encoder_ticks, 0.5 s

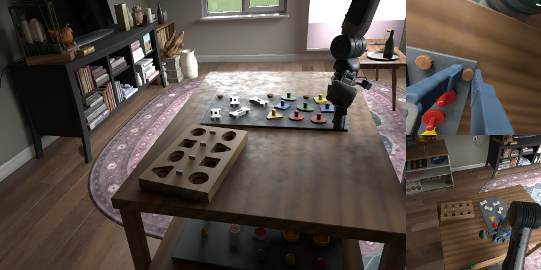R joints 22 27 138 23 19 -44, 364 -98 23, 0 14 -99, 0 99 14, 22. Torso joints 153. Base. Camera 483 920 529, 29 -83 -47, -96 -28 -8
2294,2358,3615,2312,2265,1550,22,153,0,0,2048

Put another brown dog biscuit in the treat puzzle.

2288,2314,3612,2274,2308,1598,20,153,0,0,2048
